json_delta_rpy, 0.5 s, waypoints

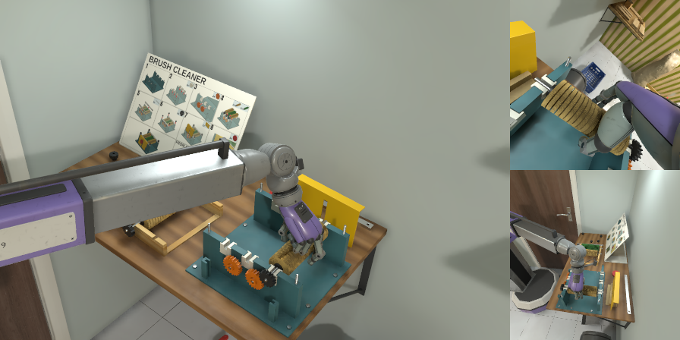R 770 -340 103, 0 18 -98, -1 -98 -18, 66, tips 14 7 122, 24 88 123, 6 88 123, -8 30 74, -17 31 66. Base. Camera -12 -762 955, 66 47 -59, 61 -79 5

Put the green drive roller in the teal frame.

{"arm": {"position": {"x": -0.3, "y": 6.1, "z": 34.9}, "rotation": {"roll": 0.0, "pitch": 0.1, "yaw": 4.0}, "thumb": {"thumb_x": 0.1, "thumb_y": 0.5, "thumb_z": -0.1}, "index": {"index_x": -0.1, "index_y": -0.1, "index_z": 0.0}, "middle": {"middle_x": 0.0, "middle_y": 0.2, "middle_z": 0.0}, "ring": {"ring_x": 0.1, "ring_y": 1.6, "ring_z": 3.9}, "little": {"little_x": -0.2, "little_y": 1.8, "little_z": 4.2}}, "base": {"forward": -0.1, "left": 0.0, "turn_left": 0.0}}
